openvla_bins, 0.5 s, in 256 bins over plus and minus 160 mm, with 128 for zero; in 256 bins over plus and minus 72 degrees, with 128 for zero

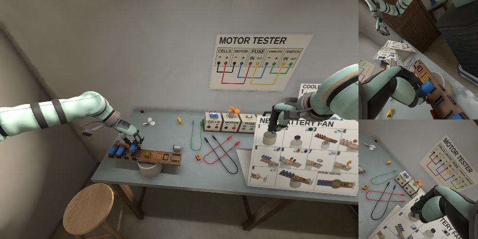R 288 29 400, 1 77 64, 7 -63 77, 0, tips 11 34 104, 18 40 105, 3 40 105. L -186 100 526, 1 77 64, -100 -4 7, 16, tips 13 -26 104, 18 -54 105, 4 -55 105. Base. Camera 1396, -1 -77 -64

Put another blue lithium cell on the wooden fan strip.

128 128 128 128 128 128 2 127 127 128 129 129 128 128 128 128 128 129 127 128 131 130 4 128 128 128 128 128 128 128 128 128 128 128 128
